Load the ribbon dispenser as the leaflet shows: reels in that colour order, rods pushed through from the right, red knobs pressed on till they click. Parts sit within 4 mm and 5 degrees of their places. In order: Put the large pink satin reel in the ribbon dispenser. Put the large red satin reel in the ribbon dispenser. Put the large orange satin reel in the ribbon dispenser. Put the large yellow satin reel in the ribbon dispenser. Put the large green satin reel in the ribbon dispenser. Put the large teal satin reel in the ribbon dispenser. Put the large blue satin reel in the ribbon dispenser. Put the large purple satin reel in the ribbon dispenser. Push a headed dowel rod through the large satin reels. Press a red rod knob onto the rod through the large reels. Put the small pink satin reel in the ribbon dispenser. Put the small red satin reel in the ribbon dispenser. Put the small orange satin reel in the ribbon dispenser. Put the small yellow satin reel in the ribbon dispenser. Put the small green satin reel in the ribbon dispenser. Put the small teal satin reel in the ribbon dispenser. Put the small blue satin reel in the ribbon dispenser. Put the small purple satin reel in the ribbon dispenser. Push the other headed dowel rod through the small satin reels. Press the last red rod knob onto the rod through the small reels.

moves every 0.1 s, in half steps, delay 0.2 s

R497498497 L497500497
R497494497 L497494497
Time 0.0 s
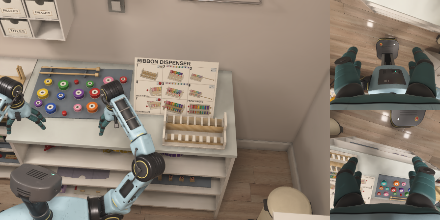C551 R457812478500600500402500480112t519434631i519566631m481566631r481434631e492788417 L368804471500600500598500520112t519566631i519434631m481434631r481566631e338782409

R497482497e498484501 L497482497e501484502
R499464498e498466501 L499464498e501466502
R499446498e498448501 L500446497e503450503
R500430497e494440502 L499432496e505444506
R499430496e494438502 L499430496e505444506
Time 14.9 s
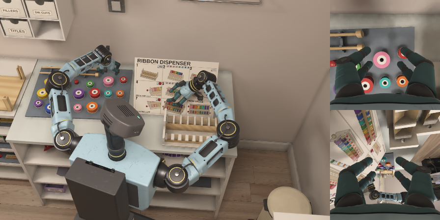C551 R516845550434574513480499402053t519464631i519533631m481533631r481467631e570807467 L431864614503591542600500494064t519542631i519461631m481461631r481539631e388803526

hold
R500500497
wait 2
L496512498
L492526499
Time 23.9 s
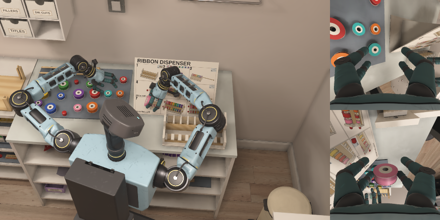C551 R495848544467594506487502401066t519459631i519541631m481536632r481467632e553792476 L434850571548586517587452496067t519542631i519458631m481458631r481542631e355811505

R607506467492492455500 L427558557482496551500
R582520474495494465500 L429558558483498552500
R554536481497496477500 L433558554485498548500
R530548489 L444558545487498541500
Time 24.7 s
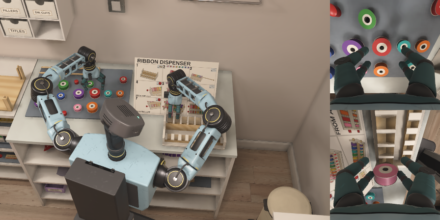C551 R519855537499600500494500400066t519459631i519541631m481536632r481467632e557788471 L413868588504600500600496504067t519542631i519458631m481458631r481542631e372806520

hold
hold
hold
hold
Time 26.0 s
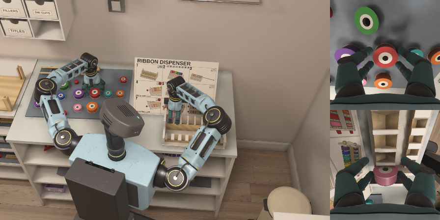C551 R519865537500600500494500400066t519459631i519541631m481536632r481467632e558792472 L412880589500600500600500504050t519534631i519467631m481466631r481533631e375810523

R500500497 Lr500501500
hold
hold
Rm500506500r500492500
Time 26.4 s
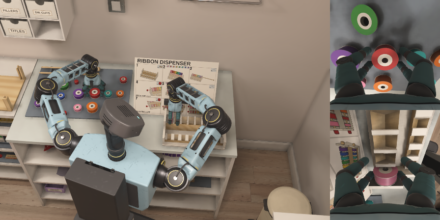C551 R519866537500600500494500400066t519459631i519541631m481536632r481467632e557792472 L412882588500600500600500504057t519537631i519463631m481463631r481537631e376810523

Rm500510500r500485500
Rm500513499r500483499
Rm500507499r500489499
Rm500500499r500500499 L500498497
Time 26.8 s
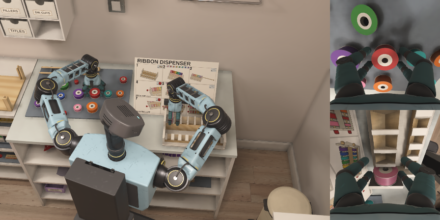C551 R519866537500600500494500400066t519459631i519541631m481541632r481459632e557791472 L412882588500600500600500504057t519537631i519463631m481463631r481537631e376810523

Rm500496500r500505500
Rm500496500r500506500
Rm500497500
hold
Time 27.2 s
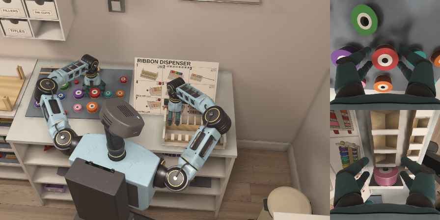C551 R519866537500600500494500400066t519459631i519541631m481544631r481455631e557792472 L412882588500600500600500504057t519537631i519463631m481463631r481537631e376810523

hold
Rr500501500 Lt500488500i500512500m500512499r500488500
hold
Lt500489500i500512500m500512500r500488500
Lt500498499i500505499m500506499r500495499
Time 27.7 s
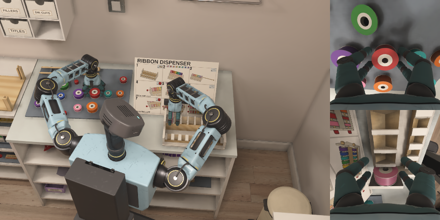C551 R519866537500600500494500400066t519459631i519541631m481542631r481458631e557792472 L412882588500600500600500504047t519531631i519468631m481467631r481532631e376810523

Lt500492497i500513496m500515496r500486496
Lt500487496i500522493m500524493r500478493
R500492497 L500492497t500486496r500477493
R500482497 L500480497
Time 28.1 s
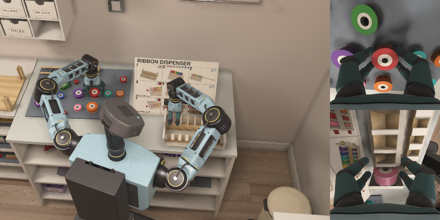C551 R519866537500600500494500400066t519459631i519541631m481542631r481458631e557792472 L412882588500600500600500504041t519529631i519471631m481470631r481530631e376810523

R494466499500500503500 L506460492499500496500
R484452503501502507500 L517442486500502490500
R466446509503504516500 L536430471498506481500
R446452516504506527500 L557428456497508471500
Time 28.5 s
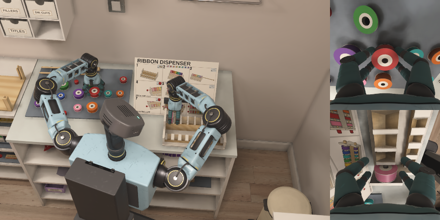C551 R518863537499600500494500400066t519459631i519541631m481542631r481458631e557791472 L412879588501600500600499504039t519527630i519472631m481471631r481529631e375809522

R428462523505506537500 L574430442497512461500
R416472527505508545500 L587434432496512454500
R409476531506508549500 L593438427495514450500
R404478532508510551500 L597440426494514445500
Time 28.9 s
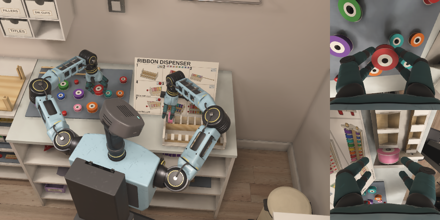C551 R510856540485599502491501400066t519459631i519541631m481542631r481458631e557791472 L421868582516599499599484500039t519527630i519472631m481471631r481529631e371807519

R403480533508510551500 L599440425494516445500
R403480533508510551500 L599440425494516445500e479506484
R404482532508510551500 L599440425494516445500
R410482529508510548500e491538520 L599440425493514447500
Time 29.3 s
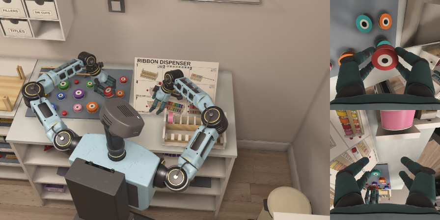C551 R494853545461592506486501401066t519459631i519541631m481542631r481458631e556795475 L437859571542591495590458493039t519527630i519472631m481471631r481529631e365808515

R422484525507508543500e491532518 L598444428494514448500
R438488519507506533500e491528515 L596452434495512455500
R459492513503504523500 L594464444495510465500
L590476458497506477500
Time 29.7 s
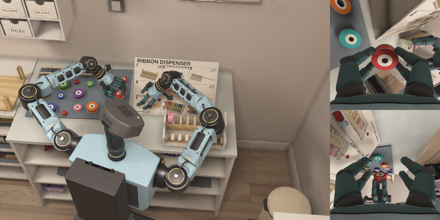C551 R480850550441580511481500402066t519459631i519541631m481542631r481458631e554801479 L452850560564576488575435488039t519527630i519472631m481471631r481529631e362809513

L578486470
R497498497 L560494479
L541496487
L524498491
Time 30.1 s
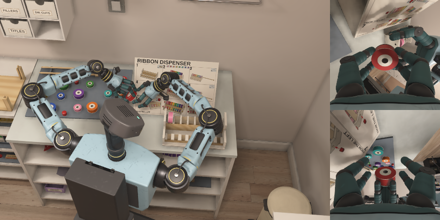C551 R476849551435575513480500402066t519459631i519541631m481542631r481458631e554804480 L466846553572568485566427486039t519527630i519472631m481471631r481529631e364809515

hold
hold
hold
hold
